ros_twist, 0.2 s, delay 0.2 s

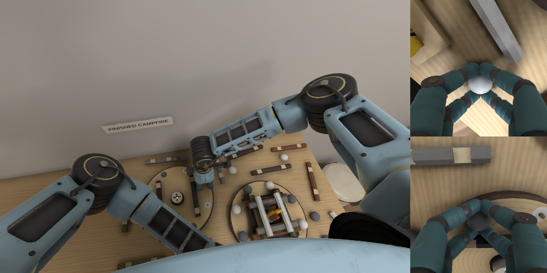R 360 -54 797, 0 1 -100, -100 1 0, 0, tips 20 -3 130, 19 7 131, -19 8 131, -19 -7 131. L 104 -42 776, 0 0 -100, 80 -60 0, 0, tips 19 7 131, 19 -6 131, -19 -5 131, -19 11 130. Base. Camera 122 -14 1463, 54 -11 -84, -19 -98 0

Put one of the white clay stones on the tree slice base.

right_twist: {linear: {x: 0.000, y: 0.000, z: 0.000}, angular: {x: 0.00, y: 0.00, z: 0.00}}
right_gripper: {position: 0.000}
right_thumb: {thumb_x: 0.001, thumb_y: -0.040, thumb_z: 0.007}
right_index: {index_x: 0.000, index_y: 0.040, index_z: 0.009}
right_middle: {middle_x: 0.000, middle_y: 0.038, middle_z: 0.010}
right_ring: {ring_x: 0.000, ring_y: -0.038, ring_z: 0.011}
left_twist: {linear: {x: 0.018, y: 0.005, z: 0.056}, angular: {x: 0.00, y: 0.00, z: 0.02}}
left_gripper: {position: 0.000}
left_thumb: {thumb_x: 0.000, thumb_y: 0.000, thumb_z: 0.000}
left_index: {index_x: 0.000, index_y: 0.000, index_z: 0.000}
left_middle: {middle_x: 0.000, middle_y: 0.000, middle_z: 0.000}
left_ring: {ring_x: 0.000, ring_y: 0.000, ring_z: 0.000}
cmd_vel: {linear: {x: 0.000, y: 0.000}, angular: {z: 0.00}}
